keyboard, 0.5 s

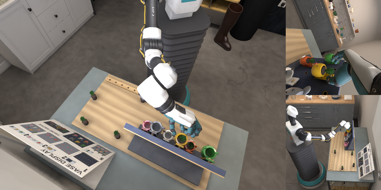R 148 610 192, 10 88 -47, 98 -15 -8, 51, tips 15 14 124, 24 80 125, 6 80 126, -10 40 64, -22 41 58. Base. Camera 914, -1 86 50, 100 1 0

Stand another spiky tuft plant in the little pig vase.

> a81 r12 w32 k5 e5 j2 ring 0 0 1 little 1 -1 1
